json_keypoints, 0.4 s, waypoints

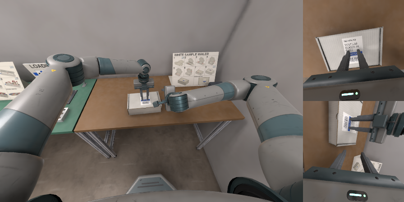R 604 -121 174, 79 5 -62, 61 4 79, 60. L 667 6 87, 0 0 -100, 6 -100 0, 28. Base. Head -4 47. Camera 136 -7 640, 67 -5 -74, -7 -100 0
{"right": {"points": [509.2, -126.5, 248.2, 579.2, -122.2, 142.9, 628.1, -118.8, 205.8]}, "left": {"points": [666.9, 6.0, 206.5, 668.6, -17.7, 86.4, 665.9, 30.6, 86.6]}, "base": [0.0, 0.0, 0.000], "head": [-0.070, 0.828]}

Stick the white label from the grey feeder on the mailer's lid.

{"right": {"points": [514.9, -134.0, 256.7, 580.8, -129.4, 148.9, 632.1, -126.2, 209.8]}, "left": {"points": [630.1, 3.8, 220.8, 631.6, -19.9, 100.7, 628.9, 28.5, 100.9]}, "base": [-0.1, 0.0, 0.000]}
